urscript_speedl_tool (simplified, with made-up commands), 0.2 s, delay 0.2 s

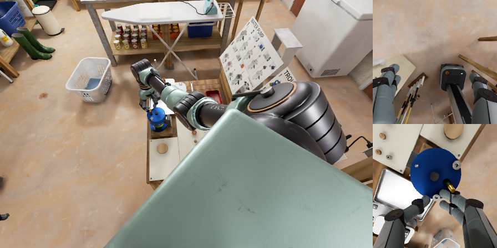R -178 705 565, 0 100 0, -78 0 -62, 16, tips 0 -17 145, 12 17 147, -12 16 147. L -597 589 -8, 0 100 0, 64 0 77, 126, tips 0 75 145, 12 -74 147, -12 -74 147. Base. Head -50 57. Camera 1674, 0 84 54, 100 0 0

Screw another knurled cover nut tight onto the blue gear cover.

right: speedl(in_tool([0.000, 0.000, 0.000, 0.00, 0.00, 0.00]), a=5)
right: rq_move(238)
right: set_thumb([0.000, 0.022, 0.000])
right: set_index([0.000, -0.027, 0.000])
right: set_middle([0.000, -0.023, 0.002])
left: speedl(in_tool([0.000, 0.000, 0.000, 0.00, 0.00, 0.00]), a=5)
left: rq_move(0)
left: set_thumb([0.000, 0.000, 0.000])
left: set_index([0.000, 0.000, 0.000])
left: set_middle([0.000, 0.000, 0.000])
set_base([0.000, 0.000, 0.00])
set_head([0.00, 0.00])
